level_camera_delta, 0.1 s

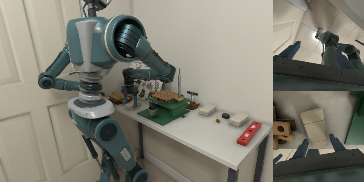R -66 433 1106, 0 100 -1, 80 -1 -59, 68. L -299 524 1143, 4 99 -10, 83 -9 -55, 110. Base. Camera 1239, -2 30 95, 100 7 0

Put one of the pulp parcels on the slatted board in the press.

R500500500500500500497 L500500500500500500500 B500500500
